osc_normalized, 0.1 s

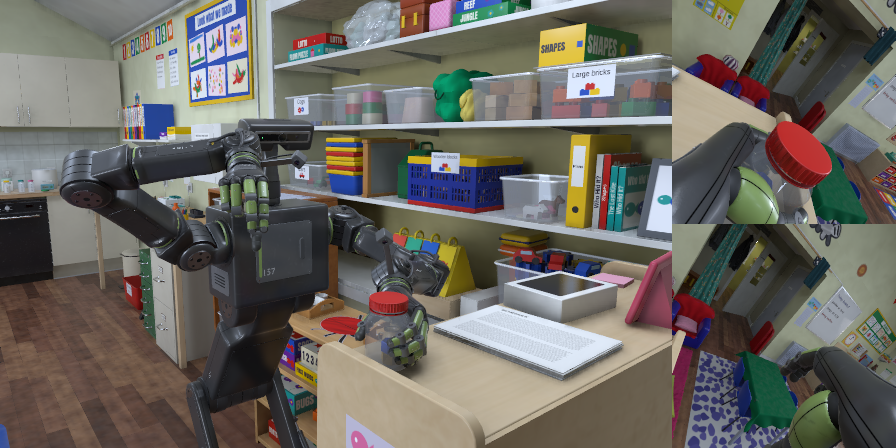R 496 -282 212, 42 -20 -88, 80 -38 47, 84, tips 15 -3 124, 24 96 126, 6 97 126, -10 41 66, -22 39 60. L 638 -147 49, 24 -92 -30, -97 -25 0, 46, tips 16 -12 123, 22 -73 124, 4 -73 124, -12 -78 121, -27 -83 109. Camera 1229 -659 367, -80 58 -17, 59 81 -1

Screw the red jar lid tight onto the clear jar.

[0.000, 0.000, 0.000, 0.000, 0.000, 0.000, -0.76, 0.000, 0.000, 0.000, 0.000, 0.000, 0.000, 0.000, 0.000, 0.000, 0.000, 0.000, 0.000, 0.000, 0.000, 0.000, -0.001, -0.001, 0.002, 0.001, -0.002, 0.005, 0.33, -0.001, 0.063, 0.010, 0.002, -0.033, 0.008, 0.000, -0.026, 0.008, -0.003, -0.011, 0.000, 0.000, 0.000, 0.000]
